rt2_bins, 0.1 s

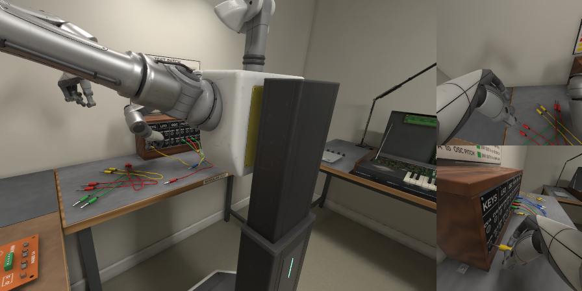R 621 87 81, 47 -2 -88, -3 -100 0, 0, tips 18 39 123, 19 62 123, 7 49 67, -11 47 60. L 502 375 334, 12 -23 -97, -88 -47 0, 5, tips 17 -35 122, 19 -66 123, 7 -47 80, -11 -43 71. Base. Camera -348 485 451, 71 -63 -32, -65 -76 6

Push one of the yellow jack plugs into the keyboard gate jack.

0 130 128 128 128 128 128 255 128 128 128 128 128 128 128 128 128 128 128 128 128 128 128 128 128 128 243 128 128 128 128 128 128 128 128 128 128 128 128 128 128 128
